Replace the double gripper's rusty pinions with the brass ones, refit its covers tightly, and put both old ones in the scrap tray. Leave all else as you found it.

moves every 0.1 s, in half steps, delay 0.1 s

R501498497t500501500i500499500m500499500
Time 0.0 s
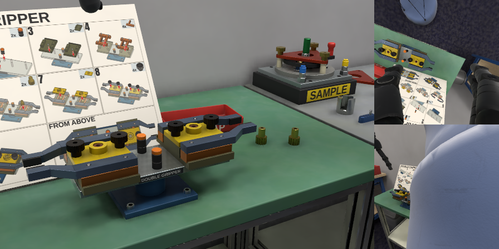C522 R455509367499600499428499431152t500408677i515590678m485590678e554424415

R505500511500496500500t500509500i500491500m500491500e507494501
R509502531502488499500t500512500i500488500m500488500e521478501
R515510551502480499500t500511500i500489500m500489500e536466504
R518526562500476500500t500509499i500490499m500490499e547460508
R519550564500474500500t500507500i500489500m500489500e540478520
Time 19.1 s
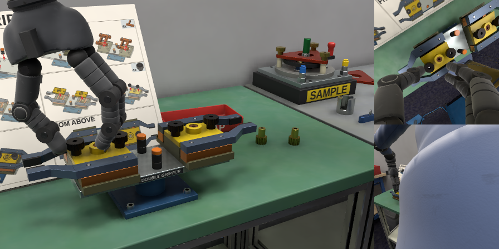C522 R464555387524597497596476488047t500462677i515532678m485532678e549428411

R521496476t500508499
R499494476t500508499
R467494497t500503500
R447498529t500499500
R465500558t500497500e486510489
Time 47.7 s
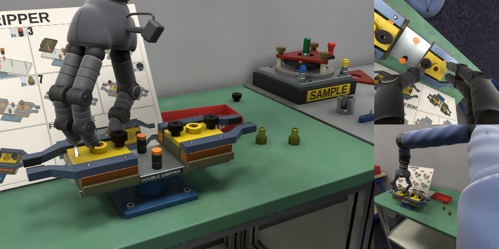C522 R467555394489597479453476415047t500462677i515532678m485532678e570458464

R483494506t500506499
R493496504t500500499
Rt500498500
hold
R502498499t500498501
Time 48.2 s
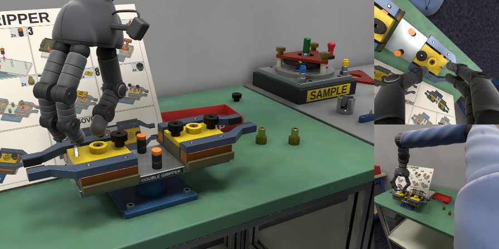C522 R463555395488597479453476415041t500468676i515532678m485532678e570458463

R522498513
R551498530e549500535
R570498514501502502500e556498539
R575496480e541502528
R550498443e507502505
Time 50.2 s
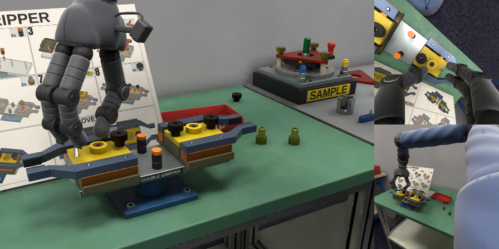C522 R465555396488597479452476415039t500470676i515532678m485532678e572458465

R569496516t500498501
R572498479t500497501e540500526
R548498444e506498504
R515498425e476498483
R487502444
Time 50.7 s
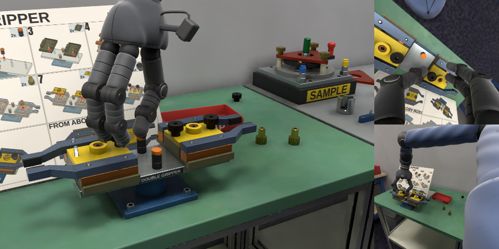C522 R479554392487597479452476416042t500467677i515532678m485532678e580458470

R476504483
R484502517
R498500532
R493498535
R478498531
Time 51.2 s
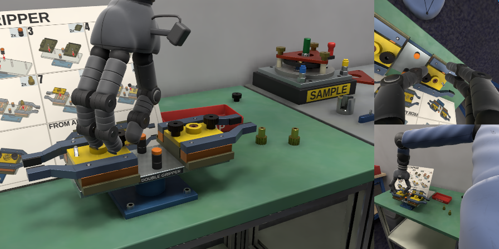C522 R476555393488597479452476416043t500466677i515532678m485532678e577458469

R466498517
R462498504
R465498489t500504499
R469498478t500506499e475498481
R469496484t500507499
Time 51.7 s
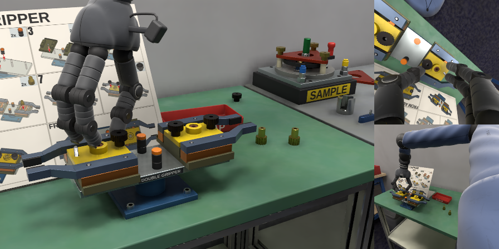C522 R467556395488597479452476416047t500462677i515532678m485532678e572458465

R475494499t500509499
R505494522t500505499
R544494538t500499500
R569496516
R574496478e540498526
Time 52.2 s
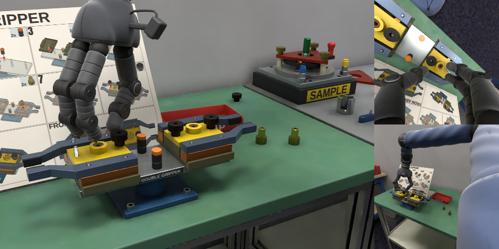C522 R473555399487597479452475416041t500468676i515532678m485532678e578458470

R550498443e508496503
R514498426e476498483
R488502446
R476504483
R483504515
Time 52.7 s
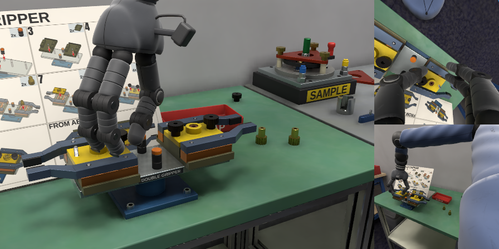C522 R476555388488597480452476415042t500467676i515532678m485532678e575458467

R496500531
R493496535
R478498531
R466500517
R462498504
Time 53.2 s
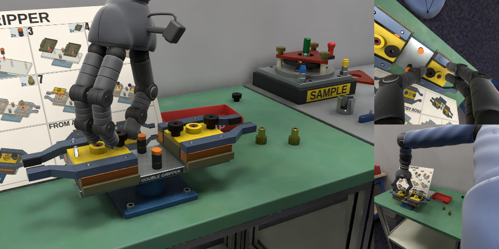C522 R473556396488597479452476416046t500463677i515532678m485532678e576459468

R465498489
R470498477t500506499e474498480
R472496485t500507499
R472492498t500508499
R480492506t500506499
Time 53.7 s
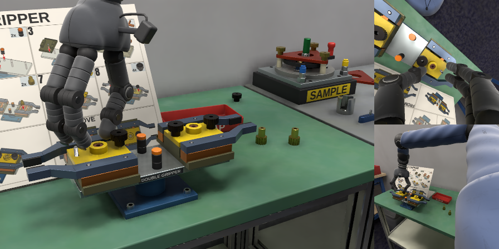C522 R464555394488597479452476415041t500468676i515532678m485532678e570458464

Rt500501500
Rt500498500
hold
R502498499
R522498513
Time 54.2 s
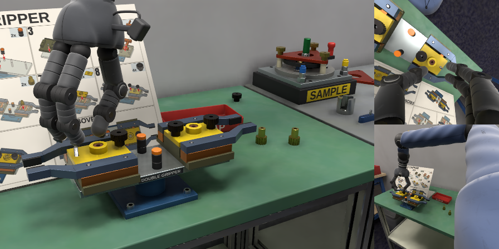C522 R464555395488597479452476416042t500467676i515532678m485532678e570458464

R549498531500498500500
R570498514
R574498478e540498525
R550498443e507494501
R514496426e475498481
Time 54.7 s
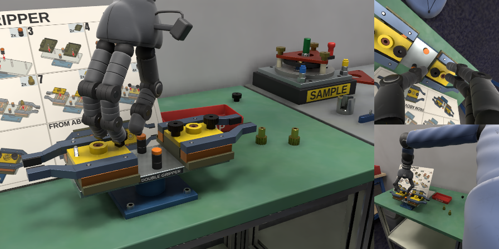C522 R478555396487597479453475415042t500467676i515532678m485532678e580458471

R486502446e465506480
R476506483e476508488
R484504517
R497498533
R493496535
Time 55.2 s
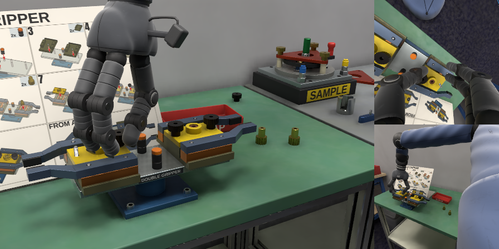C522 R477556391488597479453476415041t500468676i515532678m485532678e577458468

R478498531
R466500517t500501500
R463498503
R465498489t500504500
R469498478t500506499
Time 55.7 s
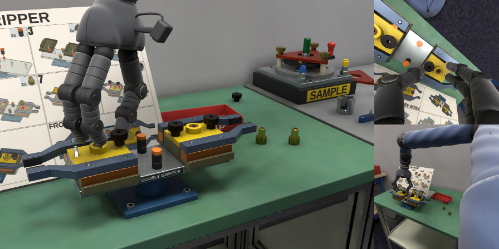C522 R469556395488597479453476415047t500462677i515532678m485532678e573459466

R469494484t500508499e474498480
R475492499t500509499e486494487
R505494522t500505499
R544496538t500499500
R570496518
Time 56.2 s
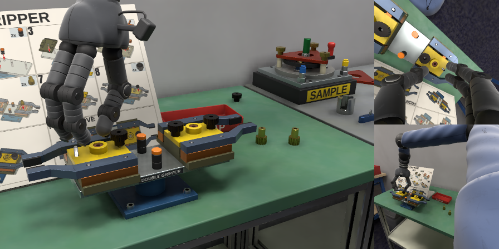C522 R469555399488597479453476415039t500470676i515532678m485532678e575458467

R572496479
R547498442e506498504
R515498425t500499500e475496481
R488500446e467502479
R476506483e476508488
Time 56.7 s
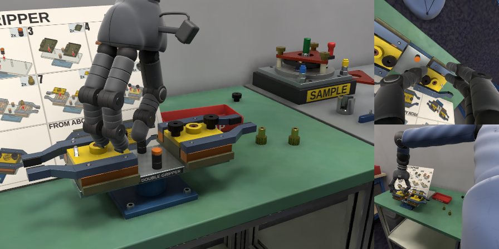C522 R478555387488597480453476415042t500467677i515532678m485532678e576457468

R484504517
R496500531
R493496535
R478498531
R467500519
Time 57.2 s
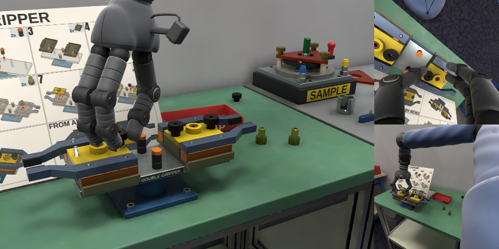C522 R475555395488597479452476415045t500464677i515532678m485532678e577458469

R462498506
R465498489t500504500
R469498478t500505499
R472496485500500500500t500506499e477498481
R476494501t500506499
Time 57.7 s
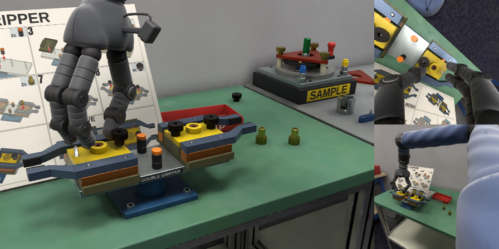C522 R466556394489597479453476415042t500467677i515532678m485532678e570458464

R505492522t500502500
R543494536t500499500
R569496516
R574498478e541500528
R548498444e509496504
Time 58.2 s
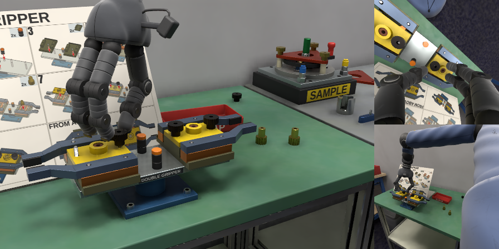C522 R477555397488597479453475415042t500467676i515532678m485532678e580458471

R514498426e476498483
R486502446
R477504485
R484502517
R496500531
